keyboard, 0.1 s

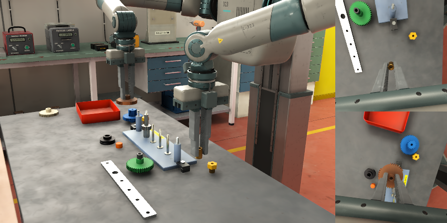R -145 339 1253, 0 100 0, 89 0 46, 21. L 80 366 829, 0 100 0, 89 0 46, 16. Base. Camera 1286, 0 30 95, 100 0 0

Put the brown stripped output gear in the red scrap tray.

R> a13 f3 w19 x21 L> x16
